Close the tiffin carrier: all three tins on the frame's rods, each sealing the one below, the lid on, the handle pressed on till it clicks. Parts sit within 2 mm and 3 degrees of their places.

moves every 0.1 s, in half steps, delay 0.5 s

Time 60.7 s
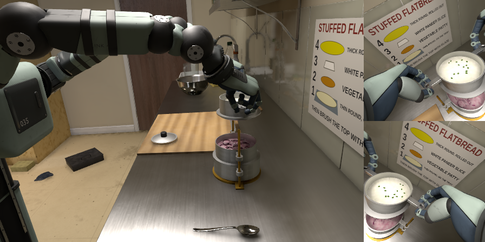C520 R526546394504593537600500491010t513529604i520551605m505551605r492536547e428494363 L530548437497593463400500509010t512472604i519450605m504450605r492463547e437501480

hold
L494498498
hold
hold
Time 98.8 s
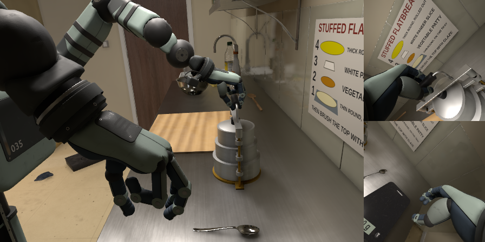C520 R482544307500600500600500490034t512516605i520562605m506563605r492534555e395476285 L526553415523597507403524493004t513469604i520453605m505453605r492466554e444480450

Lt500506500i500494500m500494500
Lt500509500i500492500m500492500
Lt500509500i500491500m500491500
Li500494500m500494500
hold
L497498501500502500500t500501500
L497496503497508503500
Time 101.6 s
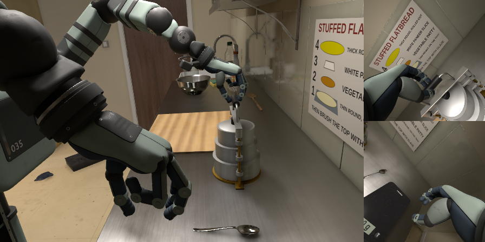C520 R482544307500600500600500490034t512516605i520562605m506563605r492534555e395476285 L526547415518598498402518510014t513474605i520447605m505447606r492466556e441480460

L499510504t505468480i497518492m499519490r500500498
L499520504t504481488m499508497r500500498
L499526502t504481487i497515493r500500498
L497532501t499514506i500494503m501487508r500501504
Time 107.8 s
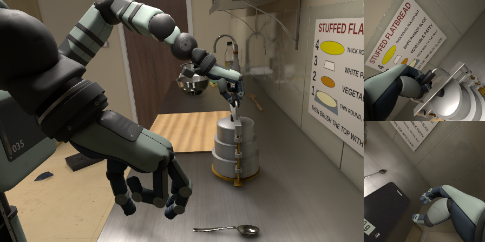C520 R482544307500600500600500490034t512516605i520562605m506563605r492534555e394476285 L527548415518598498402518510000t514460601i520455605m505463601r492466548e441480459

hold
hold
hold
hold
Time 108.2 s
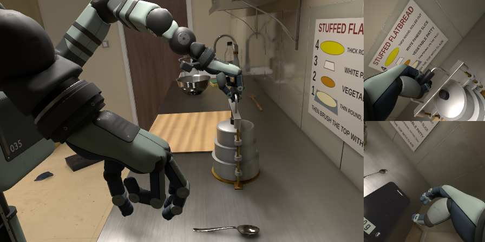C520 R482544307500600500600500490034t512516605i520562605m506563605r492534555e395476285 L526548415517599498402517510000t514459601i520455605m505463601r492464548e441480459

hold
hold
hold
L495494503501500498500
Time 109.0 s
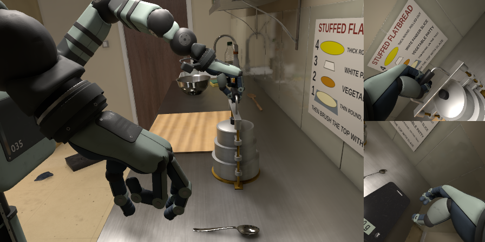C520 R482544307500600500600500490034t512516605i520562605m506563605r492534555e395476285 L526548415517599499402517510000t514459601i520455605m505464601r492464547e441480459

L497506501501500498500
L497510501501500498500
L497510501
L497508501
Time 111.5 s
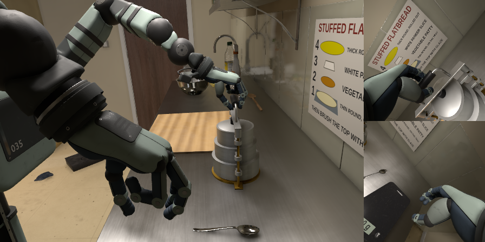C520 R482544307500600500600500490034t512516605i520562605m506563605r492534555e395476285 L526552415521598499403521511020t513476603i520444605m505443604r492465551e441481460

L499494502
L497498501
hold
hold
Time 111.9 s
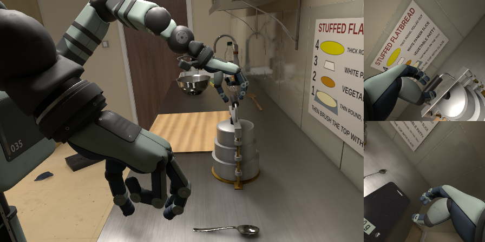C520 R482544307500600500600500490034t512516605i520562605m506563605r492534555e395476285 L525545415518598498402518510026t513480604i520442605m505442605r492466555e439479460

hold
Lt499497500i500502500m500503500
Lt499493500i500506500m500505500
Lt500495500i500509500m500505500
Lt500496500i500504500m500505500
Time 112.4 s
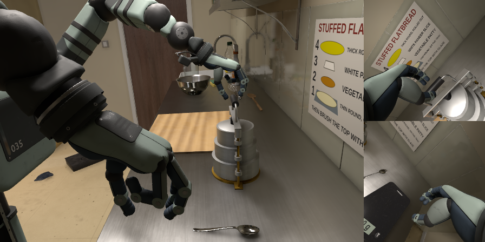C520 R482544307500600500600500490034t512516605i520562605m506563605r492534555e395476285 L525544415517598498402518510025t513480604i520442605m505442605r492466555e439479460

Lt500496500i500504500m500505500
Lt500496500m500504500
Lt500495499m500503499
Lt502481492i498510496m499510495r500500498
L497502501t500498500i500501500m500501500r500501500
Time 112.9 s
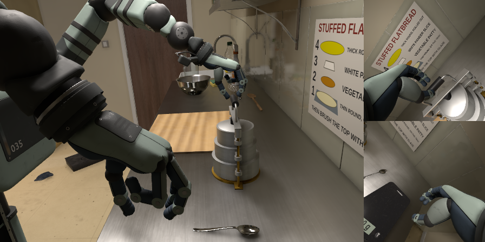C520 R482544307500600500600500490034t512516605i520562605m506563605r492534555e395476285 L525544415517598497402518510013t513474604i520449605m505447605r492466555e439479460

L497506501t501490496i499505498m500505498r500500499
L497510501t502488495i499506498m500505498r500500498
L497514501t500507502i501497501m500496502r500500501
L497518501t499510503m500495502
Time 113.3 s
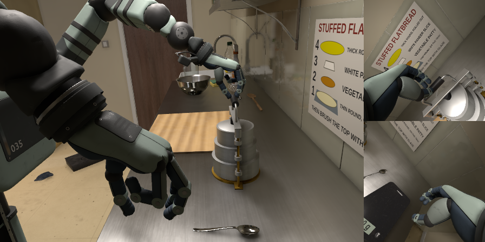C520 R482544307500600500600500490034t512516605i520562605m506563605r492534555e395476285 L525544415517598497402518510005t513469604i520451605m505452605r492466555e439479460

L497524501t499512504m501494503
L499528502501500503500t500506502m501494504
L497530501t500501500m501493505
L497532501t500498499m501492506
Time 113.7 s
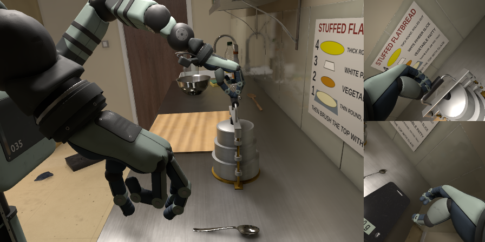C520 R482544307500600500600500490034t512516605i520562605m506563605r492534555e395476285 L525545415518598497402518510000t513461601i519455604m505456603r492466553e439479460

L497534501t500498500m501491507
L497534501t500497499m501491505
Lt501492498i499503499m500496503r500500499
Lm500497503r500500498
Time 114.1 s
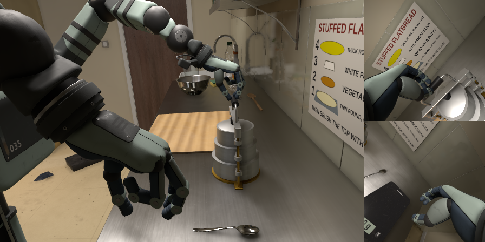C520 R481544307500600500600500490034t512516605i520562605m506563605r492534555e395476285 L525546415519598498402520510006t512472605i520451605m505455601r492466556e440479459

hold
L497532503r500500498
L499530502t500497499i500501500m500499502r500500499
L501530503t500501500i501500500m500501500r500500501
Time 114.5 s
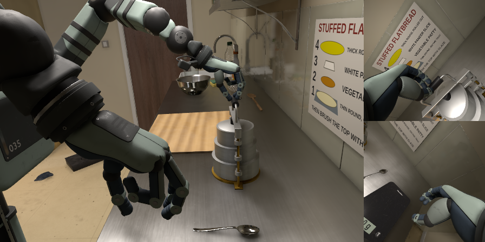C520 R481544307500600500600500490034t512516605i520562605m506563605r492534555e395476285 L525546415520598498403520510004t512470604i520451605m505455601r492466556e440480459

L503528503i500499500m500499500e515512500
L503526503503500505500e513512500
Lt501500500i500498500m500498502
Lt501500500m500497503
Lt501503499i500495500m500492504
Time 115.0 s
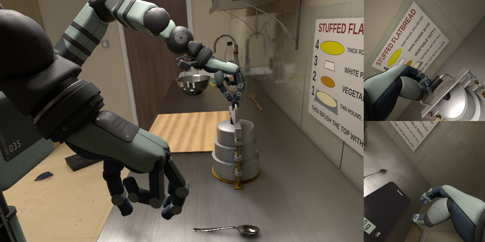C520 R481544307500600500600500490034t512516605i520562605m506563605r492534555e395476285 L525546415519598498402520510005t512471604i520452605m505455599r492466554e440480459

Lt501505499i500492500m501484507
Lt501505499i500494500m501480509r500500501
Lt500504500m501478510
Lt500501500m501475510
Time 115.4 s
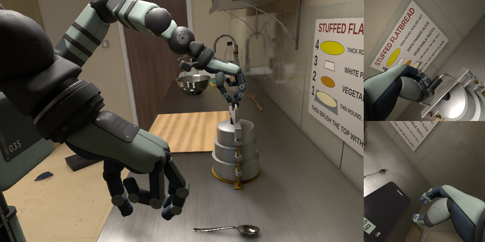C520 R481544307500600500600500490034t512516605i520562605m506563605r492534555e395476285 L526547415519598499402519510009t512474605i520449605m505455597r492466554e441481459

Lt500500501m500487505
Lm500503500
Lt500496500i500502500
Lt500494500i500504501m500509499
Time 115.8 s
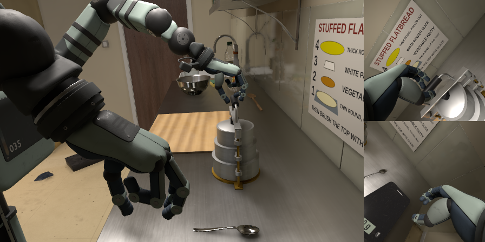C520 R481544307500600500600500490034t512516605i520562605m506563605r492534555e395476285 L525548415518598499402518510024t513479604i520442605m505444602r492466555e441481459

Lm500509500
Lt500496500i500505500m500511500
Lt500497500i500505500m500506500
Lt500501500i500502500
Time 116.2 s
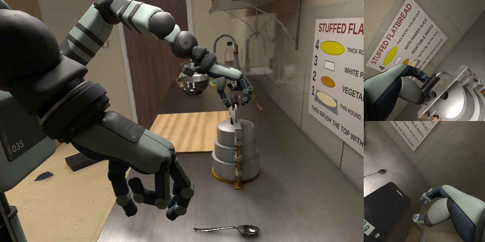C520 R482544307500600500600500490034t512516605i520562605m506563605r492534555e395476285 L526550415517598499402517510027t513479605i520443605m505436606r492466555e442481459

Lt500493497i499504498m500502498r500500499
Lt501485495i498507497m499506497r500500498
Lt502481493i498510496m499508496r500500497
hold
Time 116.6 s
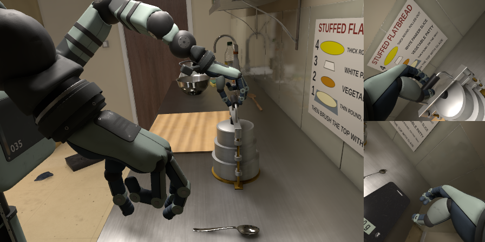C520 R482544307500600500600500490034t512516605i520562605m506563605r492534555e395476285 L526550415517598499402517510014t513474605i520448606m505447606r492466555e442481459

L497494501r500500498
L497492501r500500498
L497490501r500500498
Lr500500498
L497488501
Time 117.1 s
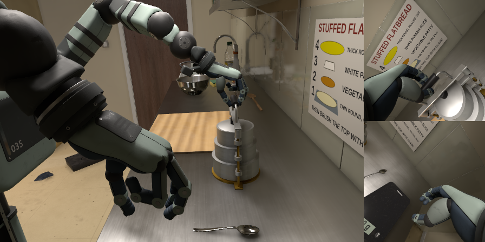C520 R482544307500600500600500490034t512516605i520562605m506563605r492534555e395476285 L526550415517599499402517510010t513472604i520450605m505449604r492466552e442481459

Lr500500498
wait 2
L497492501t500491498i499505499m500503499
L497494501t500499500i500501500m500501500r500500501
L496496501t500500499i500499500m500499500
L496500501t500499499
Lt500499499i500499499m500499499
L497500501t500499500i500499500m500499500
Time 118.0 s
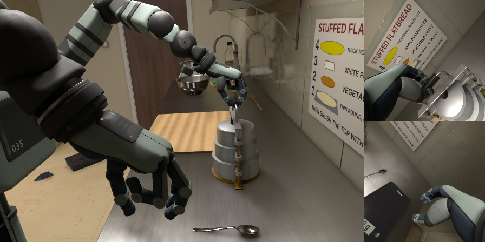C520 R482544307500600500600500490034t512516605i520562605m506563605r492534555e394476285 L526550415517599499402517510011t513473604i520450605m505449604r492466548e441481459

L496490501t500504500i500495500m500495500
L496476501t500509500i500491500m500491500r500500503
L495458503t500513500i500489500m500488501r500500504
L492442506t500508500m500492501r500500505
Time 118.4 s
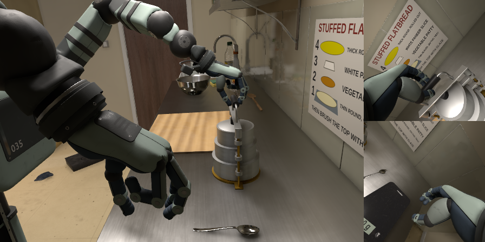C520 R482544307500600500600500490034t512516605i520562605m506563605r492534555e395476285 L526549415518598499402518510015t513476604i520448605m505447605r492466549e442481459

L474432515i500495500
L457432524i500498500
L443442535
L442454536
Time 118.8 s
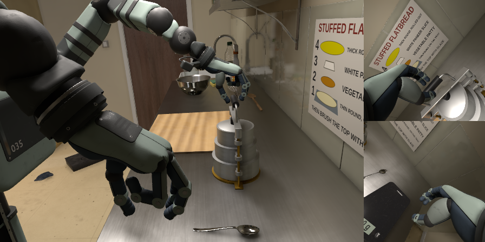C520 R482544307500600500600500490034t512516605i520562605m506563605r492534555e395476285 L526545415517598499402517510032t513484604i520439605m505439605r492466552e440479459

L453468529
L468478521
L484490510
hold
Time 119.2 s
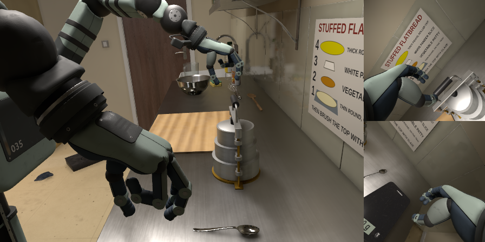C520 R482544307500600500600500490034t512516605i520562605m506563605r492534555e395476285 L519531419518598499402518510040t512487604i520435605m505435605r492466555e430474464

hold
hold
hold
hold
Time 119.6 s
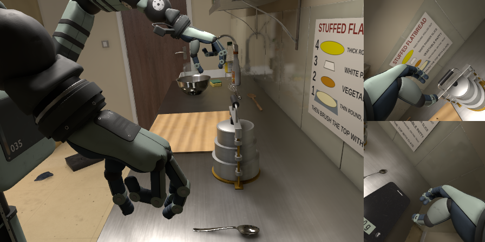C520 R482544307500600500600500490034t512516605i520562605m506563605r492534555e395476285 L512526424518598499402518510040t512488604i520435605m505435605r492466555e424473469

hold
L497498501
hold
hold
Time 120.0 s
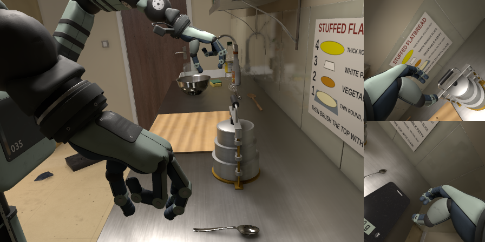C520 R482544307500600500600500490034t512516605i520562605m506563605r492534555e395476285 L512526424517598499402517510040t512488604i520435605m505435605r492466555e424472468

hold
hold
hold
hold
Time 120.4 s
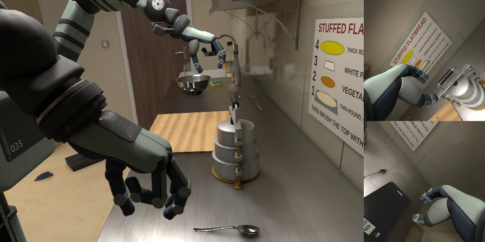C520 R482544307500600500600500490034t512516605i520562605m506563605r492534555e395476285 L512526424517598499402517510040t512488604i520435605m505435605r492466555e424472468

hold
hold
hold
hold
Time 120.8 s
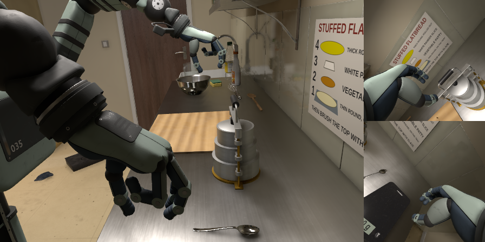C520 R482544307500600500600500490034t512516605i520562605m506563605r492534555e395476285 L512526424517598499402517510040t512488604i520435605m505435605r492466555e423472469

done
